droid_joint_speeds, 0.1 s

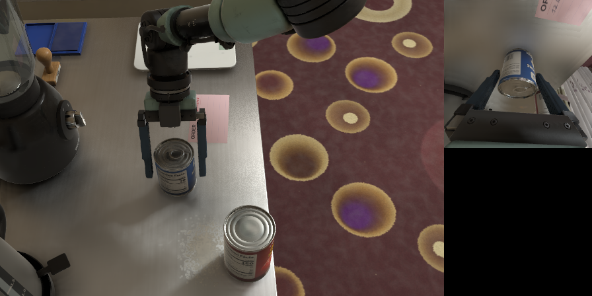R joints 32 86 127 102 120 75 33, 237 -357 46, 42 0 -91, 0 100 0, 80. Torso joints 762. Camera 735 -284 740, -62 1 -79, 3 100 -1

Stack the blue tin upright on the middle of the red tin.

[0.01, 0.00, 0.00, -0.02, -0.01, -0.01, 0.01, 0.00, 0.000]
